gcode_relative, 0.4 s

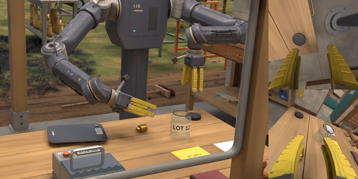R 691 -289 93, 19 90 -39, 94 -6 34, 58. L 540 13 118, 0 0 -100, -99 13 0, 84. Camera 2133 -1119 693, -85 45 -29, 45 89 4

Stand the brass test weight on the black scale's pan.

T1 G91 G1 X-16.4 Y-37.4 Z-20.5 A0.2 B15.0 C10.1 S57.9
T2 G91 G1 X0.0 Y0.0 Z0.0 A0.0 B0.0 C0.0 S83.8
